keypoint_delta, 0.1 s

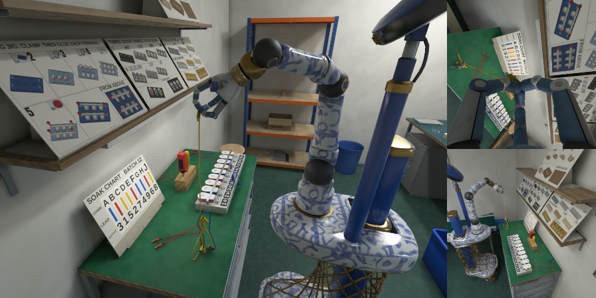R -74 205 701, -74 64 19, -29 -56 77, 1, tips 0 -9 130, 8 2 134, -9 2 134. Base. Camera 837, 0 43 90, 100 0 0

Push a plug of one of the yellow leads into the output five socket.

R502507503500498502502504495t500502498i487496491m513496491 B500500500
